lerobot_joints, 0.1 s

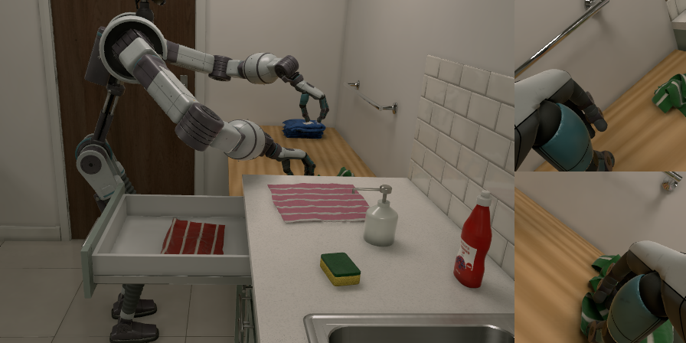R joints 62 62 -76 113 -5 -47 85, 696 -276 830, 38 1 -92, 92 4 38, 28, tips 22 35 153, 30 83 154, 6 84 154. L joints 90 25 -73 93 44 -67 45, 810 -71 1029, 9 -4 -100, -91 40 -9, 30, tips 21 -33 153, 30 -83 155, 6 -83 154. Torso joints 509. Base. Camera 31 -2035 1503, 25 91 -33, 97 -25 5
{"right_j1.pos": 62.2, "right_j2.pos": 62.0, "right_j3.pos": -76.2, "right_j4.pos": 112.5, "right_j5.pos": -5.0, "right_j6.pos": -47.4, "right_j7.pos": 85.3, "right_grip.pos": 24, "right_thumb_x.pos": 21.8, "right_thumb_y.pos": 34.6, "right_thumb_z.pos": 153.2, "right_index_x.pos": 29.6, "right_index_y.pos": 83.1, "right_index_z.pos": 154.4, "right_middle_x.pos": 5.9, "right_middle_y.pos": 83.6, "right_middle_z.pos": 154.4, "left_j1.pos": 89.6, "left_j2.pos": 25.0, "left_j3.pos": -73.1, "left_j4.pos": 93.4, "left_j5.pos": 44.2, "left_j6.pos": -67.3, "left_j7.pos": 44.6, "left_grip.pos": 25, "left_thumb_x.pos": 21.4, "left_thumb_y.pos": -32.9, "left_thumb_z.pos": 152.8, "left_index_x.pos": 29.6, "left_index_y.pos": -83.5, "left_index_z.pos": 154.6, "left_middle_x.pos": 5.6, "left_middle_y.pos": -83.0, "left_middle_z.pos": 154.2, "t1.pos": 508.9, "forward.pos": 0.0, "left.pos": 0.0, "turn_left.pos": 0.0}

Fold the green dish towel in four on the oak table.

{"right_j1.pos": 61.6, "right_j2.pos": 62.2, "right_j3.pos": -76.1, "right_j4.pos": 113.4, "right_j5.pos": -5.3, "right_j6.pos": -48.2, "right_j7.pos": 85.6, "right_grip.pos": 30, "right_thumb_x.pos": 22.2, "right_thumb_y.pos": 28.1, "right_thumb_z.pos": 154.2, "right_index_x.pos": 29.6, "right_index_y.pos": 82.3, "right_index_z.pos": 154.4, "right_middle_x.pos": 5.9, "right_middle_y.pos": 83.0, "right_middle_z.pos": 154.4, "left_j1.pos": 89.6, "left_j2.pos": 24.9, "left_j3.pos": -73.1, "left_j4.pos": 93.3, "left_j5.pos": 44.3, "left_j6.pos": -67.3, "left_j7.pos": 44.6, "left_grip.pos": 25, "left_thumb_x.pos": 21.6, "left_thumb_y.pos": -32.7, "left_thumb_z.pos": 152.9, "left_index_x.pos": 29.6, "left_index_y.pos": -83.7, "left_index_z.pos": 154.2, "left_middle_x.pos": 5.6, "left_middle_y.pos": -83.2, "left_middle_z.pos": 154.3, "t1.pos": 508.7, "forward.pos": 0.0, "left.pos": 0.0, "turn_left.pos": 0.0}
